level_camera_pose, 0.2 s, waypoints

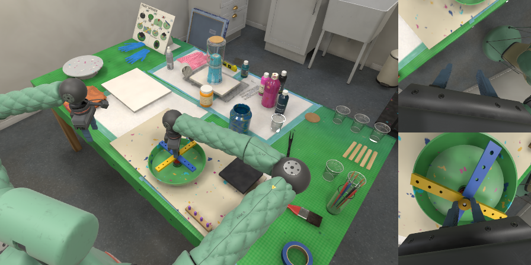R -109 932 769, 0 100 0, -10 0 -99, 27. L -432 744 718, 1 100 0, 0 0 -100, 57. Base. Camera 1061, 0 72 69, 100 0 0
R473733442500600500490500401027 L392686430501600500500500400057 B500500500

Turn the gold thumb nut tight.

R473733442501600500481500402042 L392686430500600500500500400057
